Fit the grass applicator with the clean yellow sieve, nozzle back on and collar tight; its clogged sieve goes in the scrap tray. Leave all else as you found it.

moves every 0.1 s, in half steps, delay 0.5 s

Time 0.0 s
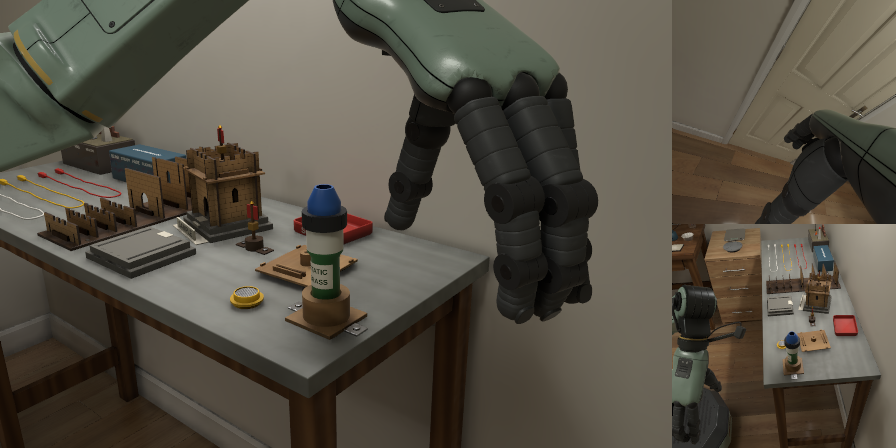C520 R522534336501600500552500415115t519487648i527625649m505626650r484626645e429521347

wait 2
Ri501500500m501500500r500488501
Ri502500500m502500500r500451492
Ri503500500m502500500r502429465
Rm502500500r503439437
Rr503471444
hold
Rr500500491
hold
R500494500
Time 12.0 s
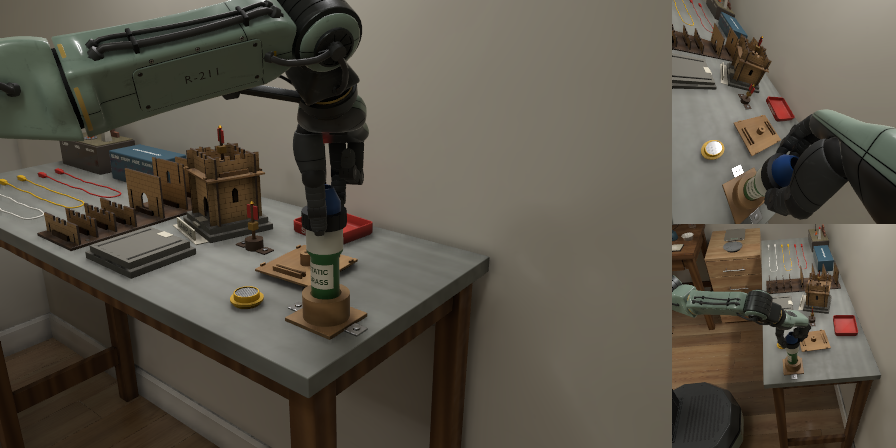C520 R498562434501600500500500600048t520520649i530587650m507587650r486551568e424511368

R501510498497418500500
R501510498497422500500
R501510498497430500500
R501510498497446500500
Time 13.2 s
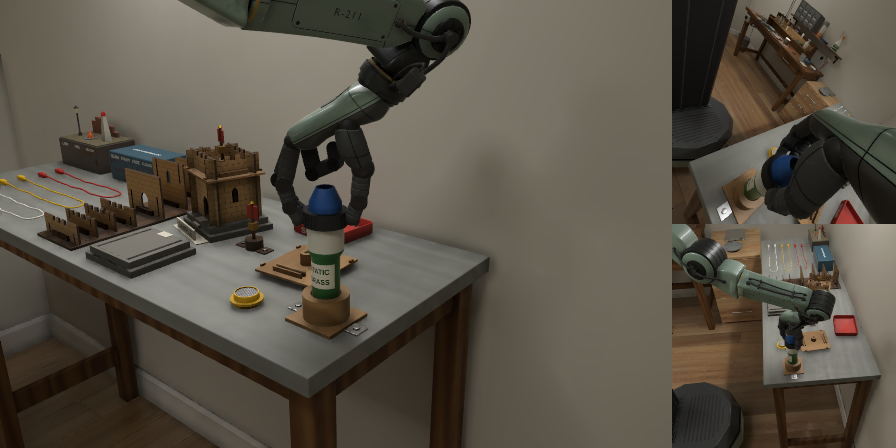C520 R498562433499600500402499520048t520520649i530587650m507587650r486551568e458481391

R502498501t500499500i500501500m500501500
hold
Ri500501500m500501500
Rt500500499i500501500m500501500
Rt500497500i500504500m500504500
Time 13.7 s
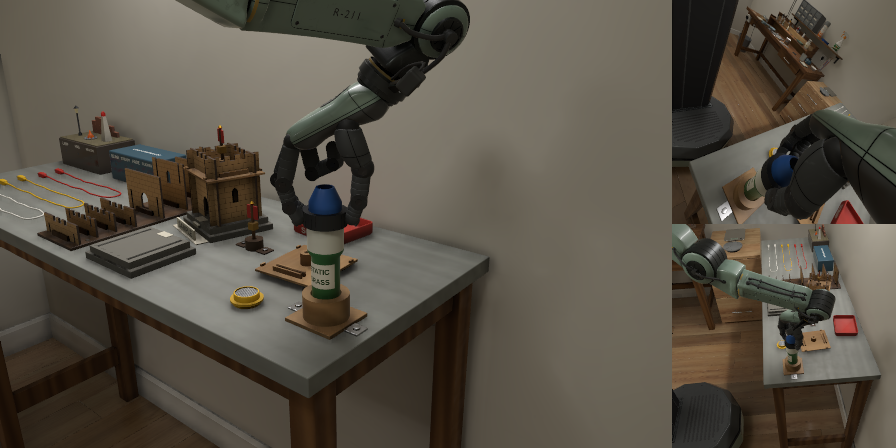C520 R498562433500600500402500520049t520520649i530587650m507588650r486551568e457482391

R500500500500502500500t500493500i500510500m500509500r500498505
R500500500500514500500i500510500m501510500r500499506
R500500500500530500500t500498500i500506500m501506500r500499506
R500500497500552500500i500501500r500499507
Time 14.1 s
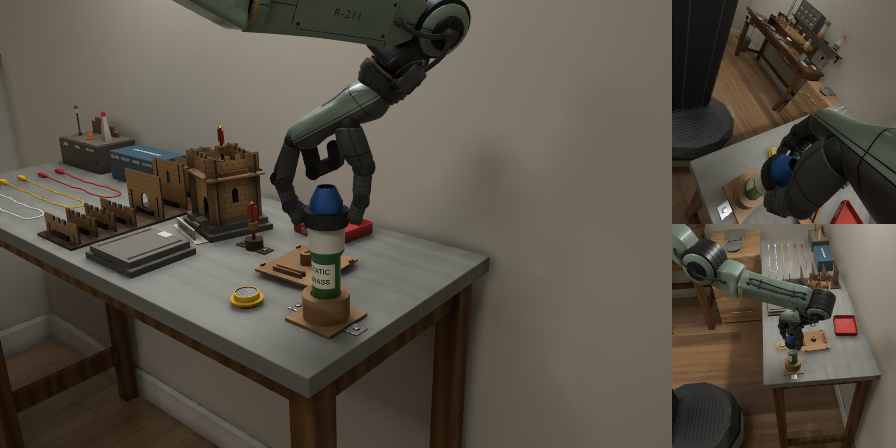C520 R498562433500600500402500520053t520518649i531589650m507589650r486551568e457482391

R501500498500570500500m500499500
R498502499500580500500r500499505
R498502499501582498500
R498502499503584500500t500501500
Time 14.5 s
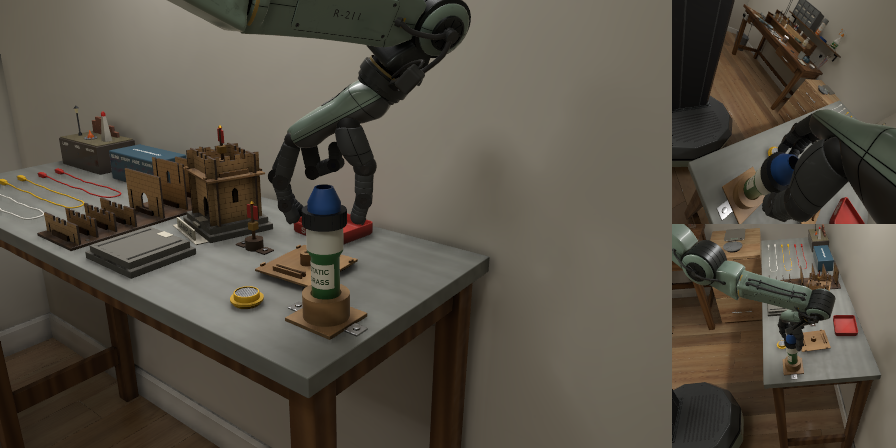C520 R498562434500600500404500528068t520512649i531599650m508599650r486550572e455485389

R500500500503586500500
R500500500500584500500
R500502500500580500500
R499502502501578498500
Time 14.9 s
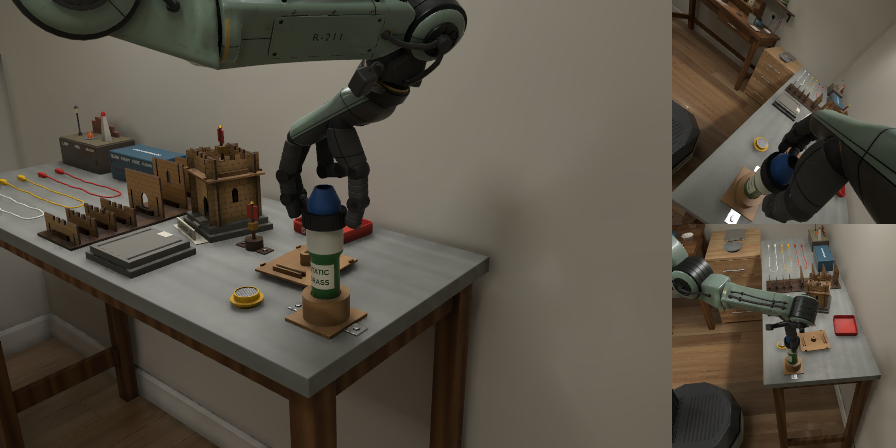C520 R498562433500600499426501567067t520513648i531599650m508599650r487549578e447496380

R500500500501574498500
R500500500500566497500
R500502500500564497500
R500502500500562497500
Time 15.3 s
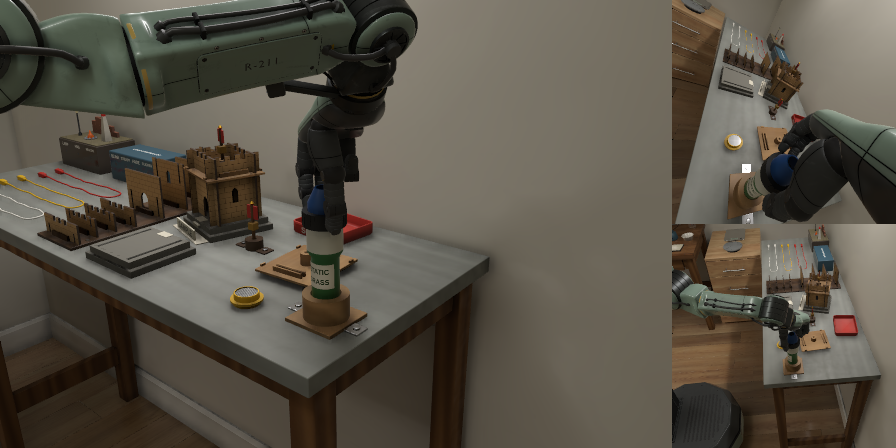C520 R498562433499600499489501599066t520513648i531599650m508599650r487549580e426510369

R500500500500558497500
R499500502500556497500
R499502502500556500500
R500500500500556500500
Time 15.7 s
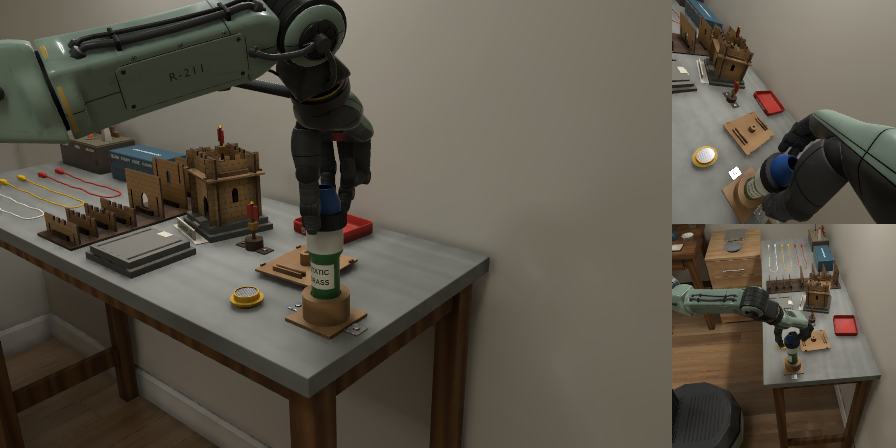C520 R498562433499600500542501591066t520513648i531599650m508599650r487549580e413515365

R500500500498556499500
R500502500498556499500
R499502502498558499500
R499500502498562499500
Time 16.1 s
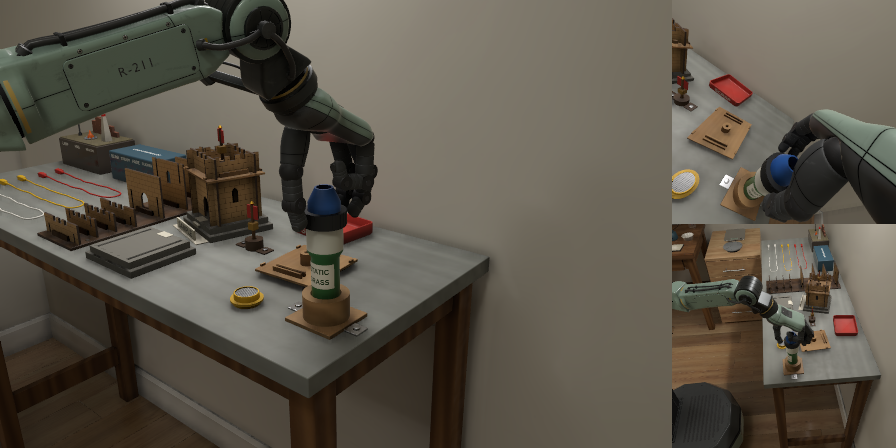C520 R498562433500600500578500563066t520513648i531599650m508599650r487549580e406516364

R500500503498564499500
R502500501497566500500
R502500501499570502500
R500500503499574502500
